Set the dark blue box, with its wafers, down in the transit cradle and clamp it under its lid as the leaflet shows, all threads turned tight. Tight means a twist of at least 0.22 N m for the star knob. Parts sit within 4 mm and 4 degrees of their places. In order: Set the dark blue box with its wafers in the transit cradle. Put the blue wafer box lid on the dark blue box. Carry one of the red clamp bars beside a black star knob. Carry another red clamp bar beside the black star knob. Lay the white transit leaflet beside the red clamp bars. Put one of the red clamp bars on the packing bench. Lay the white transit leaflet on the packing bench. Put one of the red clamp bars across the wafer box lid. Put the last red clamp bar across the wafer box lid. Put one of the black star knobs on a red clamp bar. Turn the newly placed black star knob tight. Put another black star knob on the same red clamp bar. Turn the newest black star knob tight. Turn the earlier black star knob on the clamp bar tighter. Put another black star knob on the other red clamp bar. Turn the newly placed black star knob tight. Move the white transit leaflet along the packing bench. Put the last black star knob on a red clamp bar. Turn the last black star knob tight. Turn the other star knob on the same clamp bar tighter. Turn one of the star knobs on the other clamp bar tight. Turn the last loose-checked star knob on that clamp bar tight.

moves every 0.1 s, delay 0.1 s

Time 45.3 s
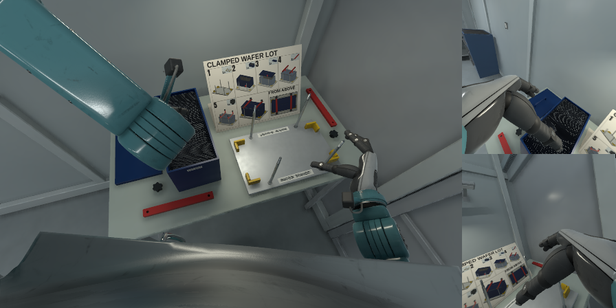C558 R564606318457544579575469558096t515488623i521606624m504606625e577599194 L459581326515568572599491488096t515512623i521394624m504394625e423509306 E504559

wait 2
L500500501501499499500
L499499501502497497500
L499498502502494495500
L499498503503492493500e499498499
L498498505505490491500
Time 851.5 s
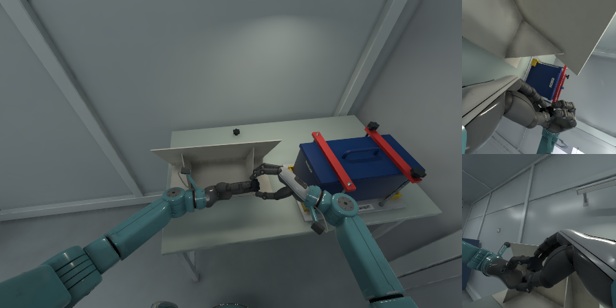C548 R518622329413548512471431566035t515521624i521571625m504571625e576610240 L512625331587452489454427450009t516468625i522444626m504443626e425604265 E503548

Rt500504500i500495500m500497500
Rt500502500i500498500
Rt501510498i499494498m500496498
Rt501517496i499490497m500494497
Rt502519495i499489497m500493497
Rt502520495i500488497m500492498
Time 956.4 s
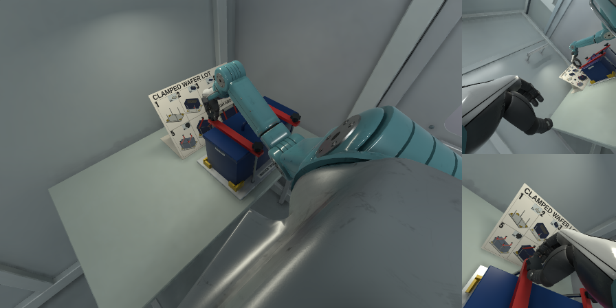C548 R480616401500600500448500586027t515525624i521567625m504567625e537593329 L408594206497576564510564424040t515480624i522426625m504426625e471597134 E446549

R499500499500534500500
R499500500500533500500t504523493i499482494
R499499499500521500500t504526492i499480494m501493498
R499499499500508500500t505529490i499479493m501492497
Rt506530489i498478492m501491497
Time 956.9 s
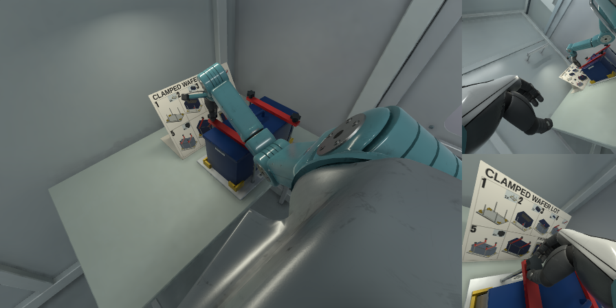C548 R481616401500600500495500600027t514525624i522567625m504567625e527595326 L408594206497577564510564424040t515480624i522426625m504426625e471597134 E446549

hold
R499500500500503500500
R500500500500516500500
R500500500499531500500
R499500500499538499500
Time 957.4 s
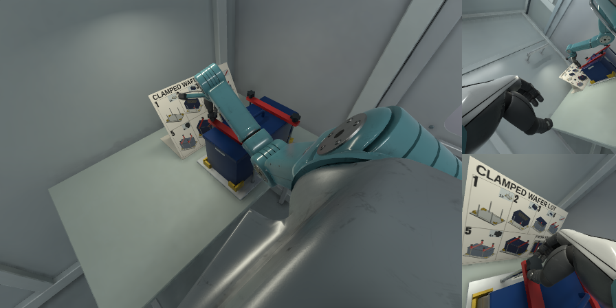C548 R480616401499600500511500599026t515525624i521567625m504567625e521594326 L408594206497576564510564424040t515480624i522426625m504426625e471597134 E446549

R499500500500537499500
R499499500500524500500
R499499500500510500500
hold
hold
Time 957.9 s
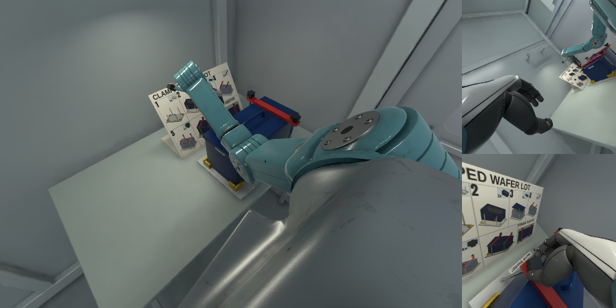C548 R480616401500600500551500586026t513525624i521567625m504567625e512591326 L408594206497577564510564424040t515480624i522426625m504426625e471597134 E446549

R500500500500515500500t509530489
R500500500500530500500
R499500500500537500500
R499499500500535500500
R499499500500522500500
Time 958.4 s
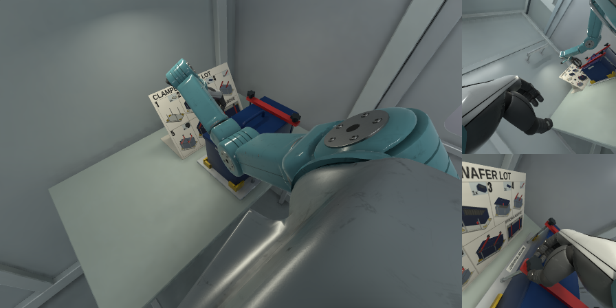C548 R480616401499600500581500559026t513525624i521567625m504567625e501582329 L408594206497576564510564424040t515480624i522426625m504426625e471597134 E446549

R499499500500509499500
R500499499
hold
Rt511530489
R500499500500502501500
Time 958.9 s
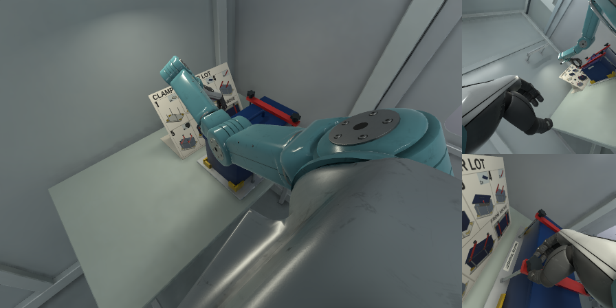C548 R480616401500600500588500548026t512526624i522567625m504567625e500580330 L408594206497577564510564424040t515480624i522426625m504426625e471597134 E446549

R500499500500510501500
R500500500500520500500
R500500500499525500500
R500499500499523500500t512530489i498478492
R500499500500515500500
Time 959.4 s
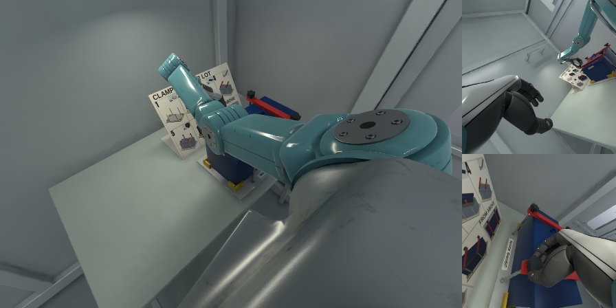C548 R481616401500600500597500523026t512526624i522566625m504567625e495566335 L408594206497576564510564424040t515480624i522426625m504426625e471597134 E446549

hold
Rt514531489
hold
Rt511523493i499483495m500493498
Rt504508498i500494498m500497499
Rt500499500i500501500m500501500
Rt500499500i499501500m500501500
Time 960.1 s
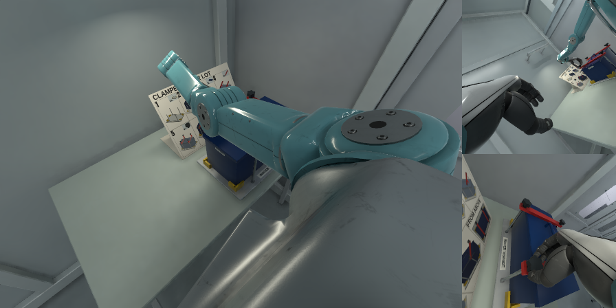C548 R480616401500600500599500515027t512525624i522567625m504567625e494563336 L408594206497576564510564424040t515480624i522426625m504426625e471597134 E446549

Rt501498500i499502500m500502500
Rt501498500i500502500m500502500
Rt501494500i500505500m500506500
Rt502491500i500511500m500511500
Rt502491500
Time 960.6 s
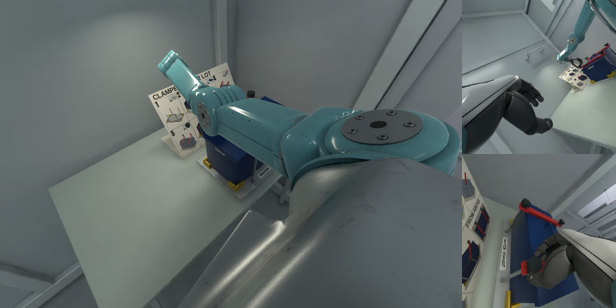C548 R480616401500600500599500514041t513518624i521574626m504575625e494563336 L408594206497576564510564424040t515480624i522426625m504426625e471597134 E446549

Rt502495500m500505500
hold
hold
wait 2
R500501500500489500500
R499501500500478500500
